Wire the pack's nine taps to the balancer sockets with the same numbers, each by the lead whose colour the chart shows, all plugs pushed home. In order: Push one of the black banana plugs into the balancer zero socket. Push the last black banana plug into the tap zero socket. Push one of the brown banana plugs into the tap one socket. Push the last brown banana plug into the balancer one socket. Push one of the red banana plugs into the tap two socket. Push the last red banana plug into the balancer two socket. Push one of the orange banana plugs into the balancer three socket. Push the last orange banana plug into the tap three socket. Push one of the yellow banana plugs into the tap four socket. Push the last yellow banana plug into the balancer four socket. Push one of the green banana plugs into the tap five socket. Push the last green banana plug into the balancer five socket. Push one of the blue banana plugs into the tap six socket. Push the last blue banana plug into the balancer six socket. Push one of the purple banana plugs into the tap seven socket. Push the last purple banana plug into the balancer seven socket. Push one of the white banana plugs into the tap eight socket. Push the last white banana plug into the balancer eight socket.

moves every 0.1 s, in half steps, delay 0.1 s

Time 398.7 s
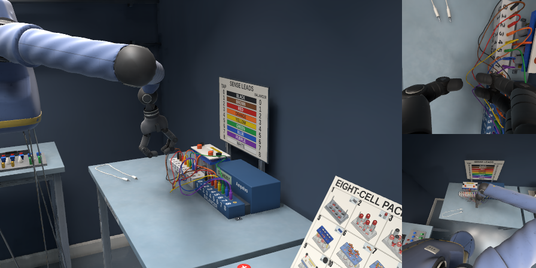C515 R455632670511598517588482543023t500477658i515522660m485522660e455528552

R430514584473478514500e557506671
R429520587476480515500e544508671
R426526590479484514500e535494668
R423538587486490509500e527464658
R427546581494494502500e518440651
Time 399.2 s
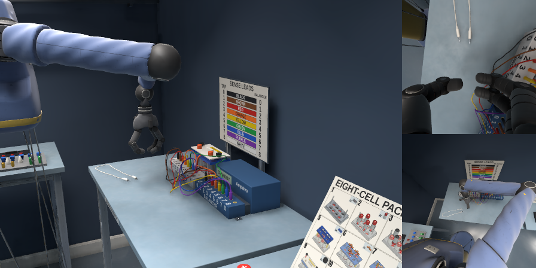C515 R435638693497600495579506561023t500477658i515522660m485522660e471526604

R438558569498498501500e508450629
R449568554e498500594
R470574534e494538549
R485568516
R494540506
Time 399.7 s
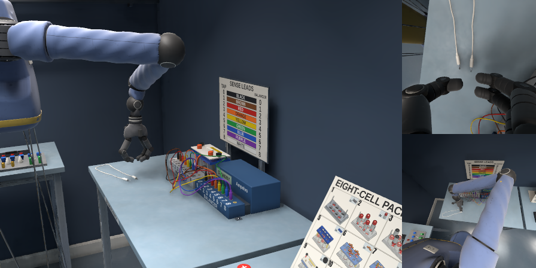C515 R423653707497600492578508562023t500477658i515522660m485522660e471524627

hold
hold
hold
hold
R497500503
